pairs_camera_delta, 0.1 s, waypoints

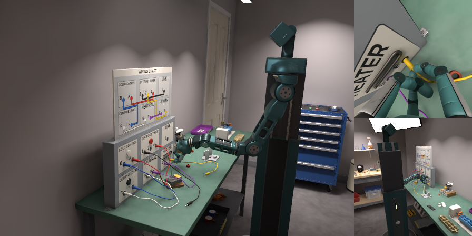R -14 252 1664, -52 72 46, 79 61 -5, 16, tips 0 29 106, 8 5 147, -8 5 147. Base. Camera 1504, 3 -98 -21

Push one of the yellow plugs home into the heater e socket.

position x=+2 y=+1 z=+0 rotation rx=-0.6 ry=+0.2 rz=-0.5 grip=-10 thumb thumb_x=+0 thumb_y=+0 thumb_z=+0 index index_x=-1 index_y=-1 index_z=-5 middle middle_x=+0 middle_y=+0 middle_z=-5 | base forward=+0 left=+0 turn_left=+0.1
